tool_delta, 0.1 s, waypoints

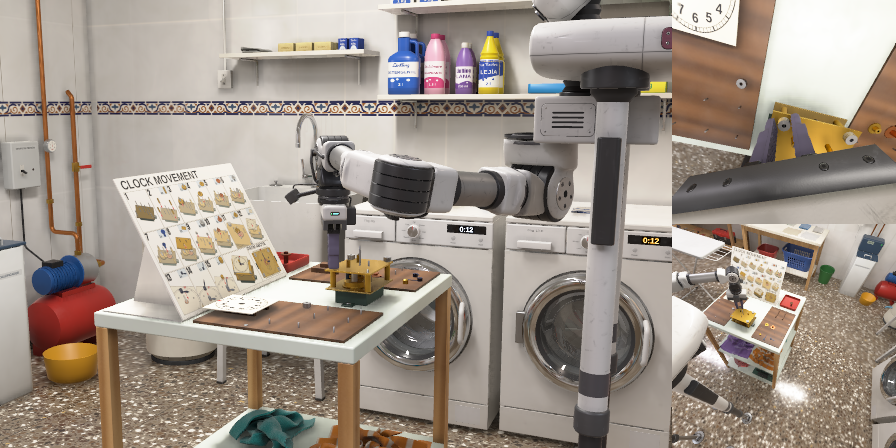R -6 322 1534, 0 100 0, -6 0 100, 21. Base. Camera 403, 0 16 99, 100 0 0

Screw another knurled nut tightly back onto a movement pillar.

R500500499500500463500 B500500500
